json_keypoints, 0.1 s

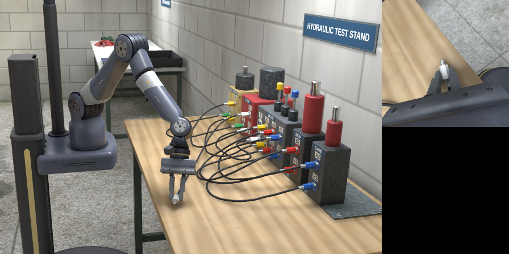R 324 -500 31, -17 -47 -87, -94 35 0, 20. Base. Camera 45 -1804 694, 23 92 -30, 97 -23 2
{"arm": {"points": [344.8, -443.5, 135.2, 343.1, -506.7, 31.2, 305.4, -492.6, 31.1]}, "base": [0.0, 0.0, 0.000]}

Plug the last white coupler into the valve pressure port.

{"arm": {"points": [354.8, -431.9, 174.9, 348.9, -492.3, 70.9, 329.4, -486.9, 70.8]}, "base": [0.0, -0.1, 0.000]}
